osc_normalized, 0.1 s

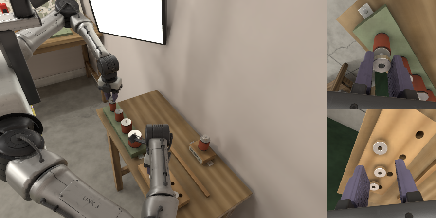R 399 -292 109, 0 0 -100, 80 61 0, 40. L 410 139 120, 0 0 -100, 70 -71 0, 24. Base. Camera 131 -699 842, 42 61 -67, 85 -53 6

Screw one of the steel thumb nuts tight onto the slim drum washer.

[0.000, 0.000, 0.000, 0.000, 0.000, 0.000, 0.15, 0.001, 0.001, -0.012, 0.000, 0.000, -0.041, 0.66, 0.000, 0.000, 0.000]
